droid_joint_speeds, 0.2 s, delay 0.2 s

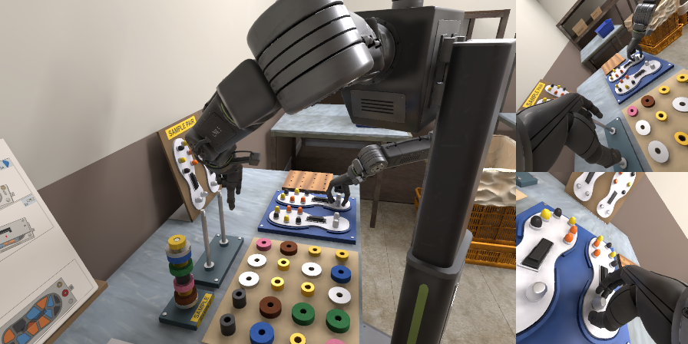R joints -31 27 -43 123 -37 -62 62, 221 -102 43, 1 -1 -100, 100 -2 1, 27, tips 12 19 104, 20 59 105, 5 59 105, -8 34 55, -18 33 50. L joints 72 113 -106 133 108 -36 -59, 262 342 238, 0 0 -100, -54 84 0, 38, tips 13 -5 104, 12 -73 105, 5 -36 63, -9 -33 55, -18 -33 50. Torso joints 876. Base. Camera -195 779 572, 61 -69 -40, -76 -65 -3

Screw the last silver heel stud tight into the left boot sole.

[1.25, 0.64, -0.96, -0.10, 1.62, 0.68, -1.66, 0.66, 0.000, 0.000, 0.000, 0.000, 0.000, 0.000, 0.000, 0.000, 0.000, 0.000, 0.000, 0.000, 0.000, 0.000, 0.000, 0.00, 0.01, 0.00, 0.00, 0.00, 0.00, -0.01, 0.54, 0.000, 0.000, 0.000, 0.000, 0.000, 0.000, 0.000, 0.000, 0.000, 0.000, 0.000, 0.000, 0.000, 0.000, 0.000, 0.000, 0.000, 0.000, 0.00]
